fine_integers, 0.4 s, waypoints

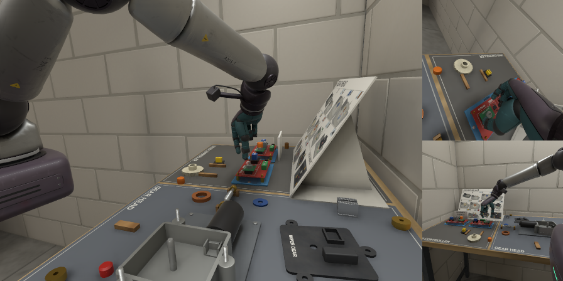R 506 -275 84, 0 0 -100, 71 71 0, 28, tips 15 17 124, 15 76 125, 6 43 72, -10 40 62, -21 40 57. Camera -50 -573 263, 79 57 -22, 57 -82 -7
50556,-27532,8366,-12005,-29026,54,2769,1509,1714,12415,1542,7627,12507,613,4338,7233,-982,3982,6221,-2126,3953,5677

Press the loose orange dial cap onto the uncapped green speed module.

40881,-13140,6834,-8148,-30445,-126,2397,1510,1895,12424,1542,7454,12537,613,4343,7377,-980,3983,6598,-2091,3950,5871
